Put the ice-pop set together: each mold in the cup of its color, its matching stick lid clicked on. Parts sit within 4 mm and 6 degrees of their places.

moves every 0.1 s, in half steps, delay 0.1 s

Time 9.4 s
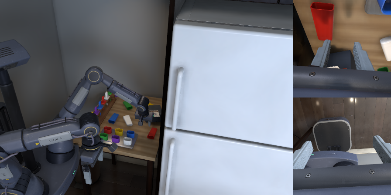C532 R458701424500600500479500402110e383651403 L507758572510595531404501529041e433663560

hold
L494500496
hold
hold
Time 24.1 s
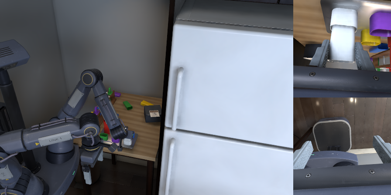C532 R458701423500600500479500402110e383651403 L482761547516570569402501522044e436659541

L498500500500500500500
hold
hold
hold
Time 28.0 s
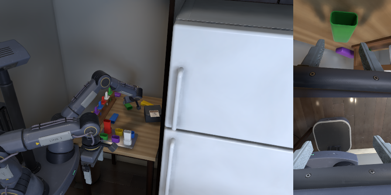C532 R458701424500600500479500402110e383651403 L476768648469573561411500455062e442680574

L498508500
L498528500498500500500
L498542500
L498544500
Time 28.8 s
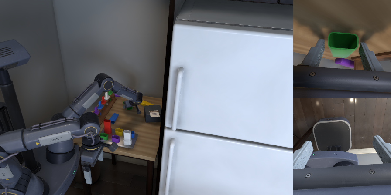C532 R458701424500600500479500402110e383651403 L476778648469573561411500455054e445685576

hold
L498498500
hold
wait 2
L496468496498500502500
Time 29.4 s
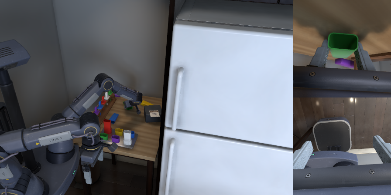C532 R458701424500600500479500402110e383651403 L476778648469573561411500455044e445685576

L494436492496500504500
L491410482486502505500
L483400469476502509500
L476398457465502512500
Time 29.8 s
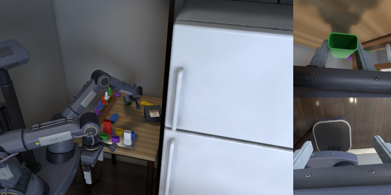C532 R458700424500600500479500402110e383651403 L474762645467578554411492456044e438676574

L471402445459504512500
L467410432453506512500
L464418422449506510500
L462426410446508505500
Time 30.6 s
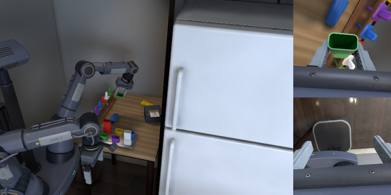C532 R458701424500600500479500402110e383651403 L461731610464593493408463487044e418661571

L459470384445512487500
L462480380445510485500
L462492380447510483500
L462506382451510480500
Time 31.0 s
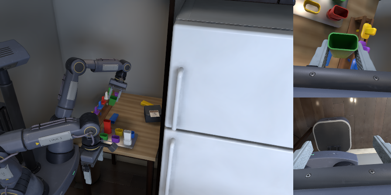C532 R458700424500600500479500402110e383651403 L454727589470589465405470506044e410656567

L463518386455510478500
L465536392459508480500
L466552404465506482500
L472570425473504485500
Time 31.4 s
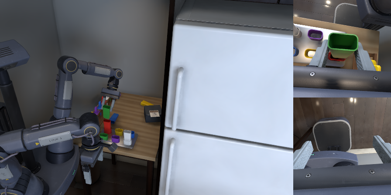C532 R458701424500600500479500402110e383651403 L447732565479578440403489520044e401652562

L479578445482502489500
L486574465490500494500
L491556486496500496500
L494532496
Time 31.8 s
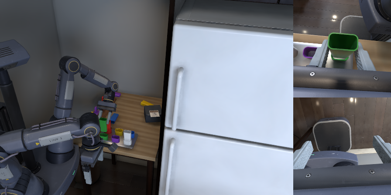C532 R458701424500600500479500402110e383651403 L444747555484571432402499522044e403653564

hold
hold
hold
hold
hold
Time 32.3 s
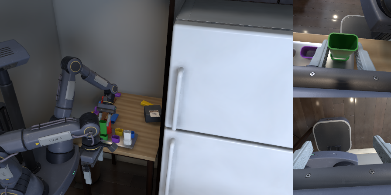C532 R458701424500600500479500402110e383651403 L443750555484571432403499522044e405654565

L498500500
L498500502
hold
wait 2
L498512498
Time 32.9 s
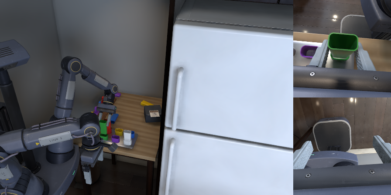C532 R458701424500600500479500402110e383651403 L443750555484571432402499522044e405654565

L496524498
L496532498
L496534500
L498532500
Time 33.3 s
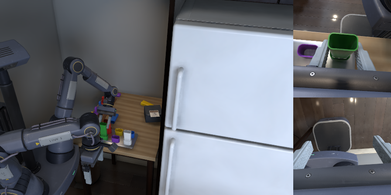C532 R458701424500600500479500402110e383651403 L443755555484571432403499522044e407655567

L498526500
L498520498
L498514498
L498506500
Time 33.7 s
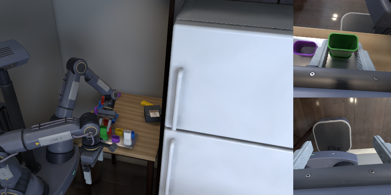C532 R458701424500600500479500402110e383651403 L443761555484571432403499522044e411658570

hold
L498500500502500500500
hold
hold
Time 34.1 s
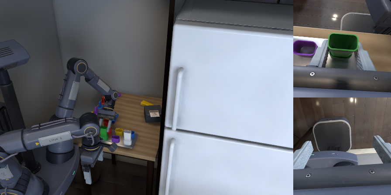C532 R458701424500600500479500402110e383651403 L443761555484571432402499522044e411658570

L498500500502500500511
L498498500
hold
hold
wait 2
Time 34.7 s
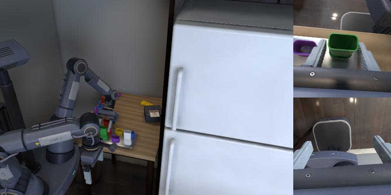C532 R458701424500600500479500402110e383651403 L443761555484572432402499522055e411658570

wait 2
L498472500
L498446502502500498507
L500438508518502495500
L501448520534502492500
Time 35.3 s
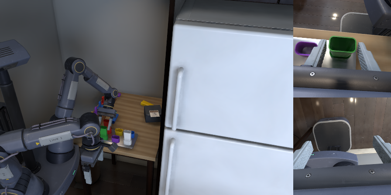C532 R458701424500600500479500402110e383651403 L443754555484573434403499522055e405654565

L504462534547502488500
L506478546553502488500
L507488556555502487500
L509494564555502485500
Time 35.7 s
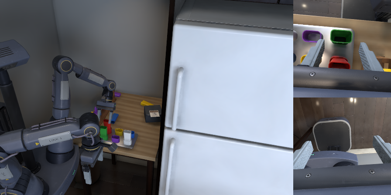C532 R458701424500600500479500402110e383651403 L444748562489590458403499523062e394649557

L509500572555502487500
L512504581557502487500
L514512591557502485500
L514518593553502484500
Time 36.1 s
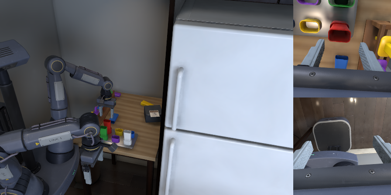C532 R458701424500600500479500402110e383651403 L447748579500600502403499524062e387647552

L513534599553502486500
L514546595549502486500
L510558577537502490500
L507564556524500491500
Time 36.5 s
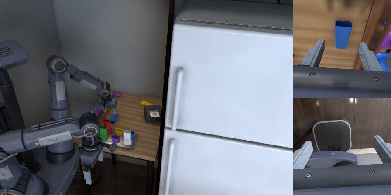C532 R458701424500600500479500402110e383651403 L451756599510592537403500526062e393649556

L502564532514500495500
L499554516508500498500
L496532506
hold
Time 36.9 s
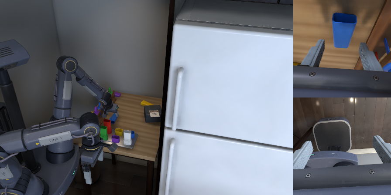C532 R458701424500600500479500402110e383651403 L452767605512588545403500526062e401652562

hold
hold
hold
hold
L498518500
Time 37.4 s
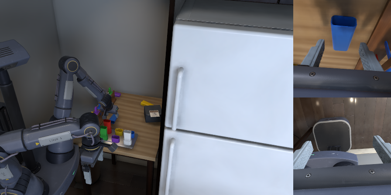C532 R458701424500600500479500402110e383651403 L452769605512588546403500526062e402652563

L498536498e523518529
L498546498
L498540500500500498478
L498526498
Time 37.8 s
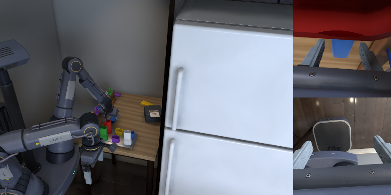C532 R458701424500600500479500402110e383651403 L452776605512588546403500526062e408657569

L498510498
L498500500
hold
hold
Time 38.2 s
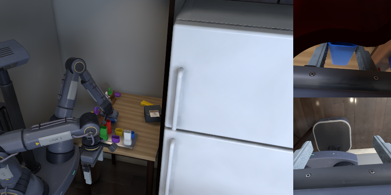C532 R458701424500600500479500402110e383651403 L452778605513588546403500526045e409657570

hold
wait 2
L498472498
L498446498498500502500
L502436492492500504500
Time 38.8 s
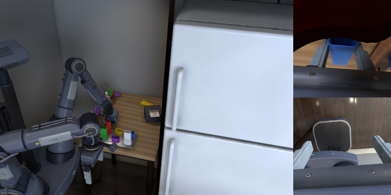C532 R458701424500600500479500402110e383651403 L452775605512588546403500526044e405655567

L509440484486500503500
L517446477478498505500
L521452469470498509500
L530456457459500512500
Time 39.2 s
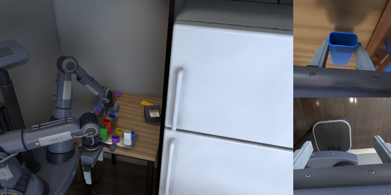C532 R458701424500600500479500402110e383651403 L454764603510592537403500525044e399651562

L537458446449500512500
L541464440443500513500
L541470440443498513500
L541476440443498513500
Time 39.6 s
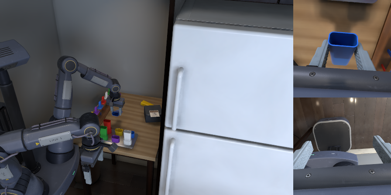C532 R458701424500600500479500402110e383651403 L462755591500600499403500525044e404654566

L541478440443498513500
L539482442443500513500
L541484442443500513500
L541486444443498513500
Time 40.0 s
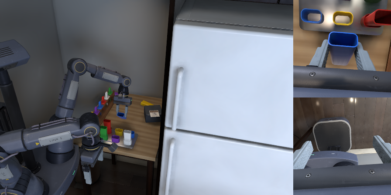C532 R458701424500600500479500402110e383651403 L472750579490591460403500524044e415663576

L541488444443498513500
L539490446445498513500
L539494448447498514500
L530502459457498510500
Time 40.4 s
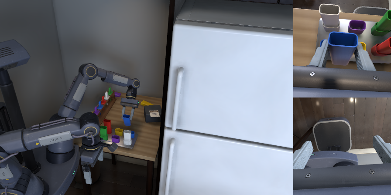C532 R458701424500600500479500402110e383651403 L480748569484570430403500523044e424673583

L523508469468498506500
L511506482484498503500
hold
L498498498500500500500
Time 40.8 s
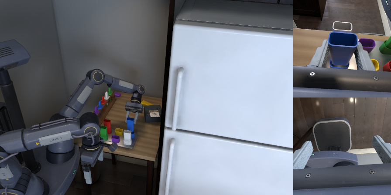C532 R458701424500600500479500402110e383651403 L485750562481550416402500522044e431684588

hold
hold
L496512498
L496524498
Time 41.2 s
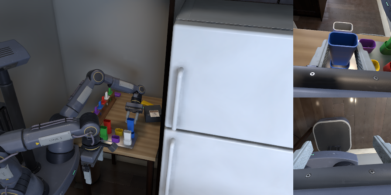C532 R458701424500600500479500402110e383651403 L485750562481550416402500522044e431684588

L496532498
L498534498502500498500
L498532498
L498526500
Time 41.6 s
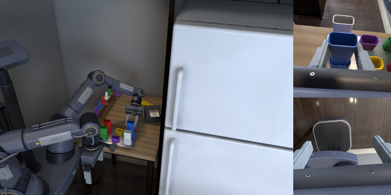C532 R458701424500600500479500402110e383651403 L485757562481551416402500522044e432687589

L496520500
L498514500500500500500
hold
hold
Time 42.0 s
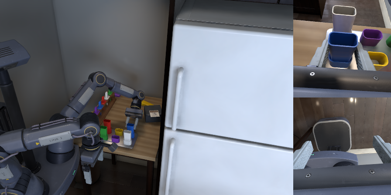C532 R458700424500600500479500402110e383651403 L485761562481551416402500522044e433689590

L498502498
hold
L498502498500500500511
hold
L498500498
hold
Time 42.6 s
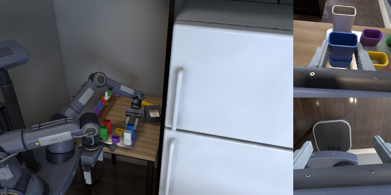C532 R458701424500600500479500402110e383651403 L485761562481550416402500522053e433689590

hold
hold
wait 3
L498496498
hold
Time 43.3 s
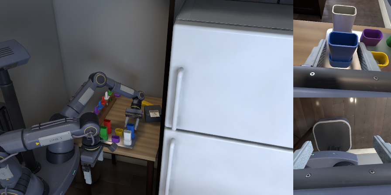C532 R458700424500600500479500402110e383651403 L485761562481550416402500522055e433689590

hold
hold
L498470498
L500444504502498500523
L508444534508484502500
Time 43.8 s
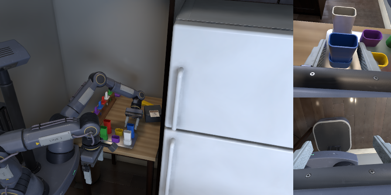C532 R458701424500600500479500402110e383651403 L485757562481550416402500522055e432686589

L519462571514468505500
L523482597518456505500
L527496607520450507500
L529504607518448507500
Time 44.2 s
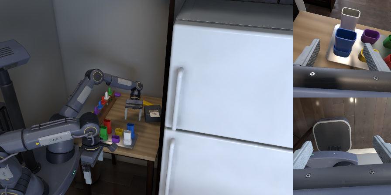C532 R458700424500600500479500402110e383651403 L489750578500559419400496498078e427683590

L529508609516446507500
L529508613514444507500
L529510611514446505500
L529512611512446505500
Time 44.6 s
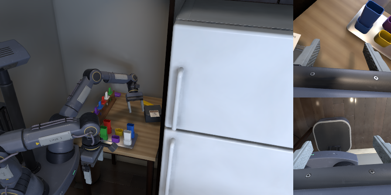C532 R458700424500600500479500402110e383651403 L495752598523567429407493463078e425685593

L529512611510444502500
L525514611510446502500
L525516611508446500500
L527520615508444498500
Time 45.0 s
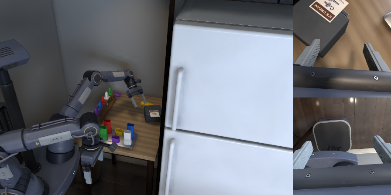C532 R458700424500600500479500402110e383651403 L501755622545572448429494430078e425690596

L527524613506444498500
L523528605504448496500
L519534599504450496500
L514538577504462496500
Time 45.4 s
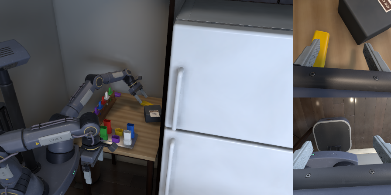C532 R458700424500600500479500402110e383651403 L507760646562574472461498408078e426699600

L510538549504476496500
L505524520502488498500
L500508506
hold
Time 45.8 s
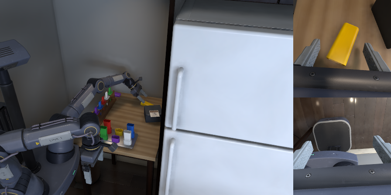C532 R458701424500600500479500402110e383651403 L509767658567573486480500402078e427707602

hold
L500516498
L500536498
L498546498
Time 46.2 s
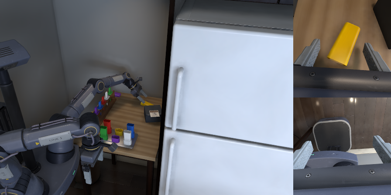C532 R458700424500600500479500402110e383651403 L509770658567573487480500402078e427709603

L498540498500500500462
L498522498
L498508498
hold
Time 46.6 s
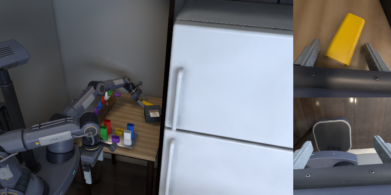C532 R458701424500600500479500402110e383651403 L509777658567573487480500402078e428712603

hold
hold
hold
hold
